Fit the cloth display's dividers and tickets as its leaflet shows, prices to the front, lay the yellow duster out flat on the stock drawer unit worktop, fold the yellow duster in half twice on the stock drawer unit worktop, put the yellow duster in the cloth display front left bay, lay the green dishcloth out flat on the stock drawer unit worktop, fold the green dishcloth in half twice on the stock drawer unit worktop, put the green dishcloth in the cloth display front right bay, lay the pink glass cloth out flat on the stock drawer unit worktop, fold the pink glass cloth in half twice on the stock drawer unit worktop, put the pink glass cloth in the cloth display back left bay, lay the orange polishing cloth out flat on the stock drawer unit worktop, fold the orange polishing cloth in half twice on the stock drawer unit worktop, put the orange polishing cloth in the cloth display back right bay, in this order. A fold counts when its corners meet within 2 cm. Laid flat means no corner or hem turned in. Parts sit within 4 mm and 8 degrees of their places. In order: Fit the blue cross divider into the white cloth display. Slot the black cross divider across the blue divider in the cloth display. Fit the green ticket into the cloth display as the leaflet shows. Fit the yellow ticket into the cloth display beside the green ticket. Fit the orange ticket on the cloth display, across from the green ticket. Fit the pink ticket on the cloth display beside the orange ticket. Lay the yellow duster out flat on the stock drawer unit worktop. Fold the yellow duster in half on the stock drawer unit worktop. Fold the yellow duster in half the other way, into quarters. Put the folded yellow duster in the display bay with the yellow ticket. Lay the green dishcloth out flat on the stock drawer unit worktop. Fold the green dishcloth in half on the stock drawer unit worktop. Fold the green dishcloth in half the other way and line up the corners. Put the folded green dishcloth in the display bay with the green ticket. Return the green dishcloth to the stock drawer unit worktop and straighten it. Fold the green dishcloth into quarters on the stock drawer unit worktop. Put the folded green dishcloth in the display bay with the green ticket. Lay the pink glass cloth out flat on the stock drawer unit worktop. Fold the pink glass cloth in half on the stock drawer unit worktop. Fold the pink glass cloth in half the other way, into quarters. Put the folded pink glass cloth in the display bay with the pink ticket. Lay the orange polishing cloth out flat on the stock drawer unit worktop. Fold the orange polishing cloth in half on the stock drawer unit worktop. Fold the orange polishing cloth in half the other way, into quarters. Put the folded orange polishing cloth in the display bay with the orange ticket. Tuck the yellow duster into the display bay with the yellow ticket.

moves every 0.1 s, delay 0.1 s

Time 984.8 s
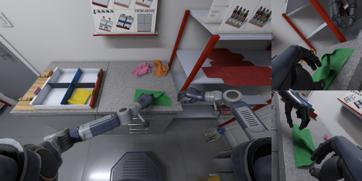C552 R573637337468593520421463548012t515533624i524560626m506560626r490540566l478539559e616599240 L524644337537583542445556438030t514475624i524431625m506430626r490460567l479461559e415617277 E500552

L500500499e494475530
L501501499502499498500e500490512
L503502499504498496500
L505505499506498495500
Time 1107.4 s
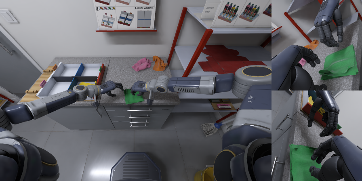C552 R502640351486597521410479537012t515535624i523561625m506562625r490540565l479539559e599564303 L469640352540586531431551449051t515486624i524420625m507420626r490459566l478461560e382583268 E500552

R506506505499507510500t500507498i499497499m500496499r500500498l500500498e512529486 L504510480505491495500i500497500m500497500
R504506505500506508500t500501500i500499500m501500500r500500501l500500501e509533486 L508514481505491495500t500503500i500497500m500497500
R503508505500505507500t500505498i499497499m500498499r500500499l500500499e506535485 L510517481505491495500t500503500i500497500m500497500
R501507506501505508500t500498501i501499501m500499501r500500502l500500501e503535484 L511517481505491495500t500503500i500497500m500497500
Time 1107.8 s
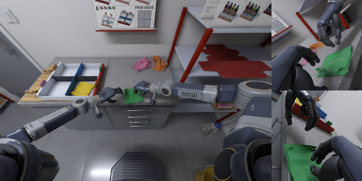C552 R504642354475594521417468545006t515538623i523559625m506560624r490540565l479539558e603573298 L470643345542581541442559444058t515490625i524417625m507416626r490459566l478461560e384596255 E500552

R501507505501505508500t500501500i500499500m500499500r500500501e501533484 L512516482505492495500t500503500i500497500m500497500
R501506504501504505500t501506498i500497499m500497499r500501498l501500499e499525488 L509513486504493496500
R501504502500503503500t500499500i500499500m500499500r500501500l500500501e498514493 L507508490503495497500
R500502501500502502500t500505498i499496499m500497499r500500499l500500499e499506497 Lt500501500
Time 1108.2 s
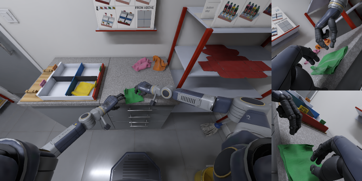C552 R504646357467591524424459550001t516541622i523557624m506558624r490541565l479539559e604588291 L475651339541574553455567442065t515493625i524413625m507413626r490459566l478461560e401617232 E500552

Rt499496502i500500501m500500501r500499502l500500501e500502499 L501501498
Rt500501500i500499500m500499500r500499500
Rt500496502i501502501m500500501r500500501
R500499498t501504499i500497499m500498499r500500499l500500499
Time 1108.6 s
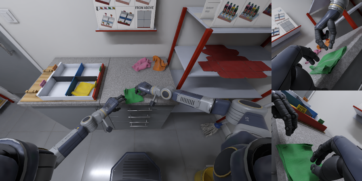C552 R504646357466591524425458552002t515539623i523556625m506557625r490540566l479539559e604588291 L476651338541573554455568442066t515494625i524413625m507413626r490459566l478461560e402617232 E500552

Rt500497501i500501500m500501501r500500501l501500500
R500499498m500501501
Rm500501501r500500501l500500501
hold
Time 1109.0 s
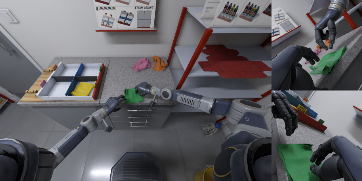C552 R504646357466591524425458551003t515538624i523556625m506557625r490540566l479539559e604588291 L476651338541573554455568442066t515494625i524413625m507413626r490459566l478461560e402617232 E500552

hold
R500500498 L499496503498501501500t500499500i500501500m500501500
R502501497 L499492508497502503500t500494500i500503500m500503499r500500499l500499499
R503503498 L499487514496503504500t500497500m500503500
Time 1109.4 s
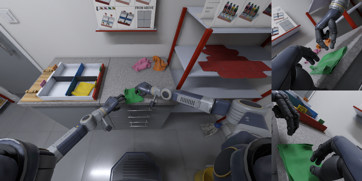C552 R505647357466591524425458551005t515537624i523557625m506557625r490540566l478539560e604589291 L475650340540576551453565441063t515492625i524414625m507414625r490459566l478461560e397614237 E500552

R503504498 L498484518494503505500t500490500i500511500m500511500
R503504498 L499483519494503505500t500489500i500512500m500512500l501500500
R503503497 L502484519494503505500t500489500i500512500m500512500r500500501
R503503497 L508490519495503505500t500490500i500511500m500512500
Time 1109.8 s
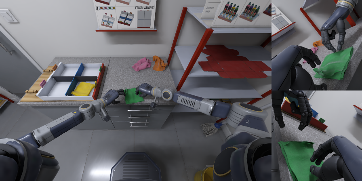C552 R506649356466591525425458552005t515537624i523557625m506557625r490540566l478539560e605591288 L475644348537583542445556437039t515481625i524427625m507427625r490460566l479461559e385595260 E500552

R502504497 L514497519496503504500t500490500m500508500
R502504498 L516500518497503504500t500490500i500506500m500505500
R502503499 L516500518497502504500i500506500m500505500
R502503499 L516501518496502504500t500496500i500505500m500505500
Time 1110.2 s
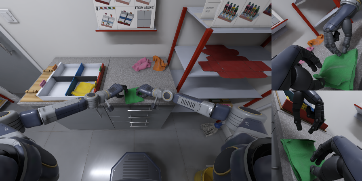C552 R507650356466591524425458551005t515537624i523557625m506557625r490540566l478539560e604594286 L481643356533588535439548437019t515469625i524436626m507435625r490460566l479461559e388584280 E500552

R501504498 L516501518496502504500t500495500i500506500m500505500
R501503498 L512500514497502503500t500495500i500505500m500505500
R501501498 L508499509499501502500t500495498i499503499m500503499r500500499
R500500498 L504499504500501501500t500498500i500502500m500503500
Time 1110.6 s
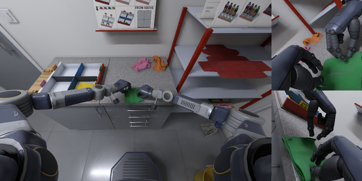C552 R508652356466591524425458552005t515537624i523557625m506557625r490540566l478539560e604596284 L486644363530591530436542436007t515464624i524442625m507442625r490460566l479461559e395576292 E500552

Lt500494498i499503499m500503499
Lt501488496i499506498m499505498r500500497l500500498
Lt500501500i500500501m499500500r500500501l500500501
Li501498501m500498501r500500501
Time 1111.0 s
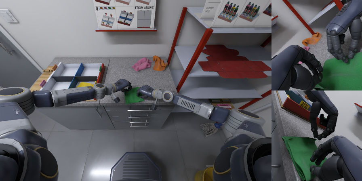C552 R508652356466591524425458551005t515537624i523557625m506557625r490540566l478539560e604596285 L487644363530591530435542437000t516456622i523446624m506445624r490460564l479461558e395575293 E500552

hold
hold
R500499500
hold
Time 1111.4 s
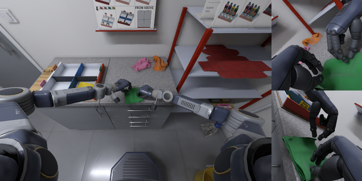C552 R507652356466591524425458551005t515537624i523557625m506557625r490540566l478539560e604596284 L487644363530591530435542437005t515463624i524444625m506443625r490460566l479461560e395575293 E500552

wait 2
R499500498
R499502498
R500503499
R500503499
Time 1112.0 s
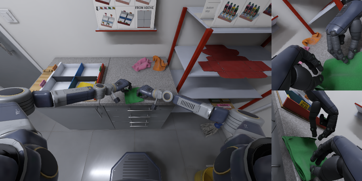C552 R507653356466591524425458551005t515537624i523557625m506557625r490540566l478539560e603597284 L487644363530591530435542437005t515463624i524444625m506443625r490460566l479461560e395575293 E500552

R500503499
R500503499
Rt499498501
R500502499
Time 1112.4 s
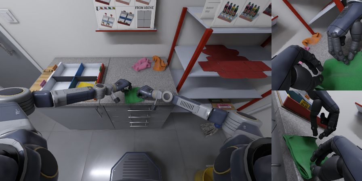C552 R507654356466591525425458551003t516539623i523557625m506557625r490540566l478539560e603599284 L487644363530591530435542437005t515463624i524444625m506443625r490460566l479461560e395575293 E500552

Rt499496501
Rt499495502
hold
Rt499494502 L500501500
R500503499 L501502501
Rt499493501 L503504503
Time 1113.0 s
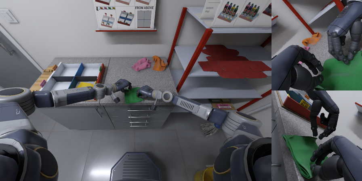C552 R507654356465591525426458552002t515540624i523557625m506557625r490540566l478539560e603599284 L487644364530591530435542437005t515463624i524444625m506443625r490460566l479461560e396576293 E500552

Rt499492501 L504505504
L504506505
Rt499491502 L503506505
R500503499 L504506504
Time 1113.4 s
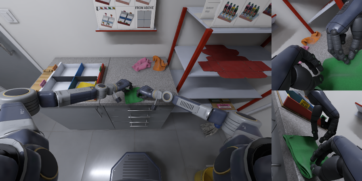C552 R507654356465591525426458552003t515539623i523557625m506557625r490540566l478539560e603599283 L488647366530591529435542437005t515463624i524444625m506443625r490460566l479461560e398578295 E500552

Rt499491503 L504506505
Rt499490503 L502507504
L499508502
Rt499489502 L497507501
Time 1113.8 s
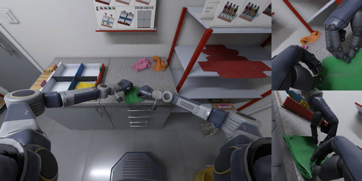C552 R507654356465590525426457552003t515539624i523557625m506557625r490540566l478539560e603599284 L489650368530591530435542437005t515463624i524444625m506443625r490460566l479461560e400582295 E500552

L495505502
Rt499488502 L493503502
L492501502
R501503499 L491500503
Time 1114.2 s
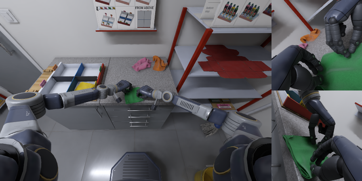C552 R507654356465590525426457552004t515538624i523557625m506557625r490540566l478539560e603599284 L487652369530591530435542437005t515463624i524444625m506443625r490460566l479461560e400583294 E500552

Rt499488503 L491499503
L491499503
Rt499488503 L491500502
L491501502
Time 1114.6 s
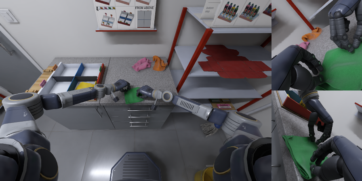C552 R507654356465590525426457552004t515538624i523557625m506557625r490540566l478539560e603599284 L482652370530591530435542437005t515463624i524444625m506443625r490460566l479461560e398583293 E500552

Rt499487502 L491501502
Rt498487502 L492501503
L492500503
R501503498 L492499502
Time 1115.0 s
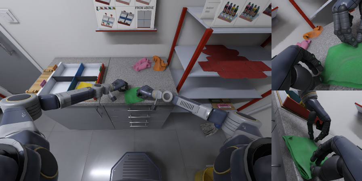C552 R507654356465590525426457551005t515538624i523557625m506557625r490540566l478539560e603599284 L479653371530591530435542437005t515463624i524444625m506443625r490460566l479461560e397583292 E500552

Rt498487502 L492497502
L493495501i500499500
L494494500
L496493498500499500500t500501500i500498500m500499500
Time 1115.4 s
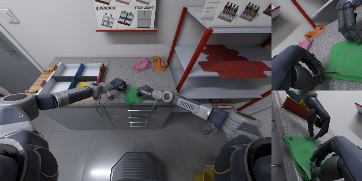C552 R507653356465590525426457552006t515536624i523557625m506557625r490540566l478539560e603599284 L475651372530591530435542437005t515463624i524443625m506443625r490460566l479461560e396581291 E500552

L498491497i500499500
L499490496501499499500t500502500i500499500m500498500
L499491496i500499500
Rt499488503 L498491496501500499500t500502500i500498500m500498500
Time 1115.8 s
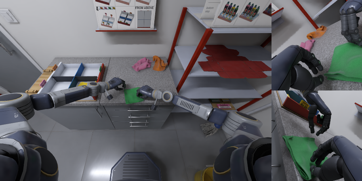C552 R507653356465590525426457551006t515536624i523557625m506557625r490540566l478539560e603599284 L474647371531590531437543436009t515465624i524442625m506441625r490460566l479461560e393579289 E500552

L498491496501500499500
L499491497
R501504499 L500494498
Rt500489502 L500497498500499500500
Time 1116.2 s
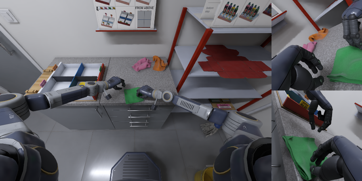C552 R507653356465590525426457551006t515536625i523557625m506557625r490540566l478539560e603599284 L474644370531589532437545436011t515466624i524440625m506440625r490460566l479461560e392577288 E500552

hold
hold
R500503498
hold
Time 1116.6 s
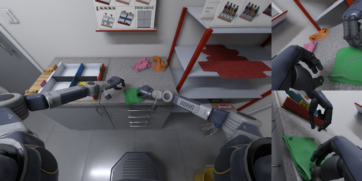C552 R507653356465591525426458552006t515536625i523557625m506557625r490540566l478539560e603598284 L473644370531589532438545436011t515466624i524440625m506440625r490460566l479461560e391577288 E500552

Rt499489501
hold
Rt499490501 L500498496501500499500t500503500i500497500m500497500
L500497490502500498500
R501503498t499491502 L500496482503499497500t500507500i500493500m500493500
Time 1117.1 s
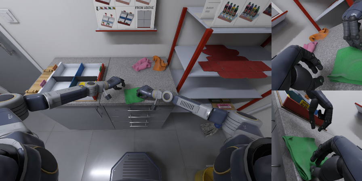C552 R507653356465591525426458551007t515536624i523557625m506557625r490540566l478539560e603598284 L473643369532589533438546436014t515467624i524438625m506438625r490460566l479461560e390579285 E500552

L500495476504498496500m500495500
Rt499492502 L499494474504498496500t500508500i500493500m500493500
L499494474505499496500t500506500i500494500m500494500
Rt500492502 L502500474505499496500t500507500i500493500m500493500
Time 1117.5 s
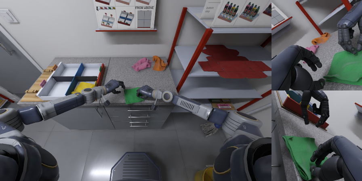C552 R507653356465591525425458551006t515536624i523557625m506557625r490540566l478539560e603599284 L473641359536585539442553438029t515475624i524431625m506431625r490460566l479461560e386588271 E500552

Rt500492502 L506508476504498496500t500507500i500493500m500493500
R501504499t500493502 L508513477504498496500t500507500i500494500m500494500
L509514478505498496500t500508500i500493500m500493500
R500503499 L509514478505498495500t500506500i500494500m500494500
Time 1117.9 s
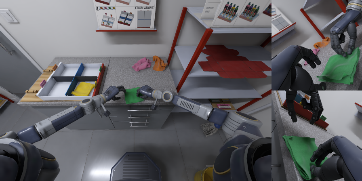C552 R507653356465591525426457551005t515537624i523557625m506557625r490540566l478539560e603599284 L475644350539580545447560440044t515482624i524423625m506423625r490460566l479461560e388600258 E500552

R500503499 L508515478504498495500t500508500i500492500m500492500
L509516485503499497500
L511518495502499498500t500505500i500496500m500495500
L510518501m500498500e522518494
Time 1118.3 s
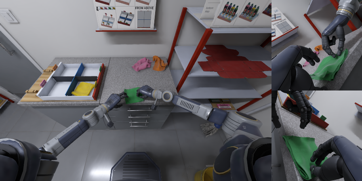C552 R507653357465591525426458552005t515537624i523557625m506557625r490540566l478539560e603599284 L480651343543574552453568443063t514492624i524414625m506414625r490460566l479461560e402618240 E500552

L507514503
R500504499 L503511502
L501508500
R500503498 L500507500
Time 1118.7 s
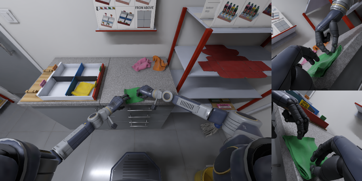C552 R507653357465591525426457552005t515537624i523557625m506557625r490540566l478539560e603599284 L482657343543573552454568443065t514493624i524413625m506413625r490460566l479461560e406621240 E500552

L499507500
R500503499t500493501 L499506499
L498504497
L497503495
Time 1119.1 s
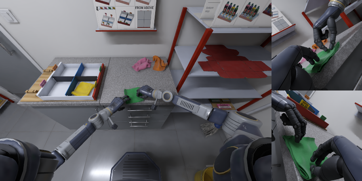C552 R507653356466591525425458551005t515537624i523557625m506557625r490540566l478539560e603599284 L482660343543573552454568443065t514493624i524413625m506413625r490460566l479461560e408622239 E500552

L496501494
L495500494
R500503499 L494500494
L495501493
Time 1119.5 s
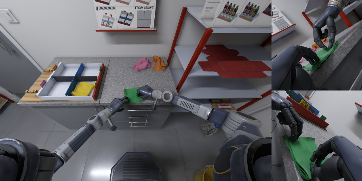C552 R507653356465591525426458551005t515537624i523557625m506557625r490540566l478539560e603599284 L480660341543573552454568443065t514493624i524413625m506413625r490460566l479461560e407621236 E500552

L495500493
Rt499493502 L496500494
L495501494
R500504499 L495502494
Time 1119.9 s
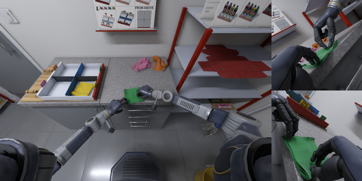C552 R507653357465591525426458552005t515537624i523557625m506557625r490540566l478539560e603599284 L478661339543573552454568443065t514493624i524413625m506413625r490460566l479461560e407621233 E500552

L495502493
R500503499 L495502493
L495502494
L495502495
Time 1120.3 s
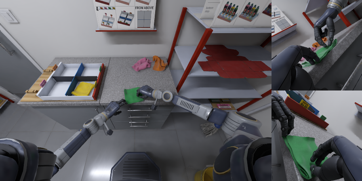C552 R507653357465591525426458552005t515537624i523557625m506557625r490540566l478539560e603599284 L476661336543573552454568443065t514493624i524413625m506413625r490460566l479461560e406620231 E500552

L496502494
L496501494e495496497
L495498494e492494499
L496494496e490493501
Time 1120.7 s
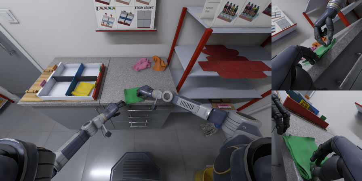C552 R507653357465591525426458552005t515537624i523557625m506557625r490540566l478539560e603599284 L474662334543573552454568443065t514493624i524413625m506413625r490460566l479461560e404618228 E500552

L498489499e489492503
L500486501
Rt500493502 L502486503
L505487505500499500500
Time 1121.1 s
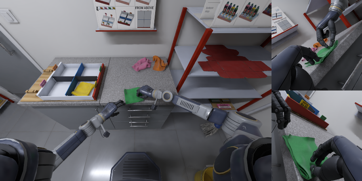C552 R507653357465591525426458552005t515537624i523557625m506557625r490540566l478539560e603599284 L473657333543574552454568443065t514493624i524413625m506413625r490460566l479461560e400615230 E500552

L508489507501498500500
L509492507501498500500
L507494505500498500500
Rt499493502 L504496503
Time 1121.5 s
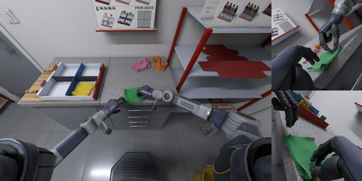C552 R507653357465591525426458552005t515537624i523557625m506557625r490540566l478539560e603599284 L476653336542573554455568442065t514493624i524413625m506413625r490460566l479461560e401616232 E500552

hold
hold
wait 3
Rt499492501 L499500500
hold
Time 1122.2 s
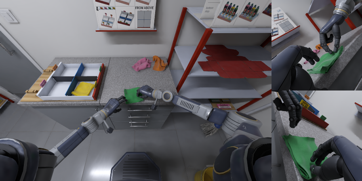C552 R507653357465591525426458552004t515538625i523557625m506557625r490540566l478539560e603599284 L477653337542573554455568442065t514493624i524413625m506413625r490460566l479461560e401617233 E500552

hold
L500500499
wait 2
Le498499502
Le495497505
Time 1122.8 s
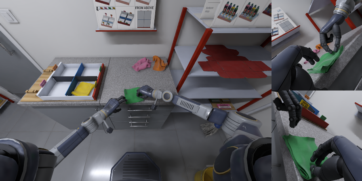C552 R507653357465591525426458552005t515537624i523557625m506557625r490540566l478539560e603599284 L477653337542573554455568442065t514493624i524413625m506413625r490460566l479461560e401616233 E500552

Le493495507
Le493495507
Le494495506
Le494495507
